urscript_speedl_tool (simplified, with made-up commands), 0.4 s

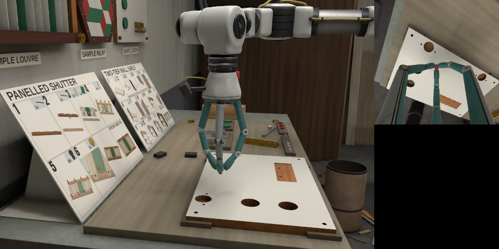R 74 264 729, 1 100 0, 18 -1 98, 10, tips 0 -11 199, 10 6 200, -10 6 200. Base. Camera 360, 0 23 97, 100 -1 0

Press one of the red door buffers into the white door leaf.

speedl(in_tool([0.060, -0.196, 0.031, 0.00, 0.00, 0.00]), a=5)
rq_move(255)
set_thumb([0.000, 0.000, 0.000])
set_index([0.000, 0.000, 0.000])
set_middle([0.000, 0.000, 0.000])
set_base([0.000, 0.000, 0.000])
